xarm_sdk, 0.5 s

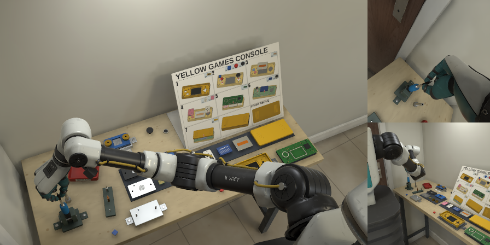R 563 -429 981, 0 0 -100, 91 42 0, 0, tips 15 37 124, 16 56 126, 6 43 73, -10 40 65, -21 40 59. Base. Camera 361 111 1993, -16 -57 -80, -97 22 4
arm.set_servo_cartesian([563.0, -429.2, 981.5, -179.9, 0.1, 114.7])
arm.set_gripper_position(0)
arm.move_thumb(14.8, 37.2, 124.2)
arm.move_index(16.0, 55.5, 125.8)
arm.move_middle(6.2, 43.4, 72.9)
arm.move_ring(-10.1, 40.0, 65.1)
arm.move_little(-21.3, 39.7, 58.5)
base.move(0.0, 0.0, 0.0)

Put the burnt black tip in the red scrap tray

arm.set_servo_cartesian([562.3, -429.4, 990.1, -179.9, 0.1, 114.7])
arm.move_thumb(15.8, 40.2, 123.2)
arm.move_index(16.9, 49.6, 124.0)
arm.move_middle(6.2, 43.4, 70.6)
arm.move_ring(-10.1, 41.0, 62.2)
arm.move_little(-21.3, 39.7, 56.5)
